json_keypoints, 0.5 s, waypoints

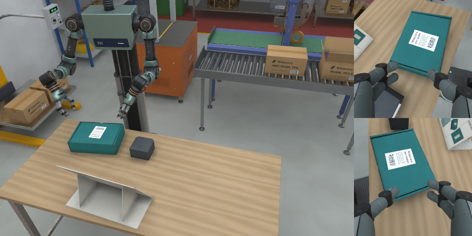R 490 -208 231, 28 50 -82, 94 -31 13, 50, tips 0 -34 146, 12 33 147, -12 33 147. L 489 113 232, 25 -55 -79, -96 -27 -11, 51, tips 0 35 145, 12 -33 146, -12 -34 147. Base. Camera 1850 657 1297, -78 -11 -62, -12 99 -4
{"right": {"points": [456.8, -267.4, 329.9, 457.4, -197.2, 226.6, 523.0, -218.5, 235.9], "thumb": [0.0, -33.8, 145.5], "index": [11.5, 32.9, 146.5], "middle": [-11.5, 32.8, 146.7]}, "left": {"points": [459.6, 179.8, 327.1, 455.6, 103.9, 227.8, 523.2, 122.6, 235.8], "thumb": [0.0, 34.6, 145.3], "index": [11.5, -32.7, 146.4], "middle": [-11.5, -33.5, 146.5]}, "base": [0.0, 0.0, 0.000]}

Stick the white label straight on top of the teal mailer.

{"done": true}
